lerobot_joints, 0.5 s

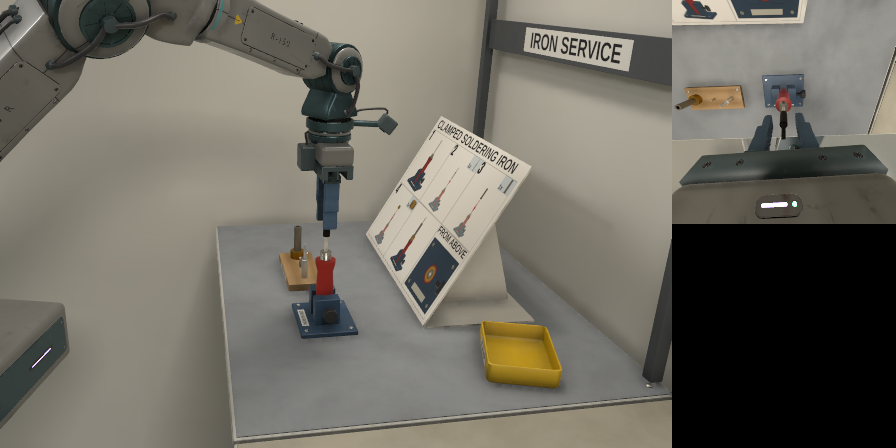R joints -8 40 40 79 -26 70 -148, 548 316 179, -1 0 -100, 33 -95 0, 32. Torso joints 487. Camera 630 -630 504, -7 94 -33, 100 8 3
{"j1.pos": -8.5, "j2.pos": 40.1, "j3.pos": 40.1, "j4.pos": 79.1, "j5.pos": -26.0, "j6.pos": 70.5, "j7.pos": -148.5, "grip.pos": 29, "t1.pos": 486.6}

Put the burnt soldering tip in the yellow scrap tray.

{"j1.pos": -8.5, "j2.pos": 40.3, "j3.pos": 40.0, "j4.pos": 79.2, "j5.pos": -26.1, "j6.pos": 70.2, "j7.pos": -148.4, "grip.pos": 0, "t1.pos": 486.6}
